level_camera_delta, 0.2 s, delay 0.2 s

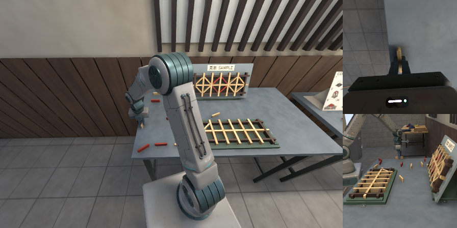R -192 601 485, 0 100 0, 100 0 9, 9. Base. Camera 622, 0 73 69, 100 0 0

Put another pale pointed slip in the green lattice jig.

R516450497500496500491 B500500500
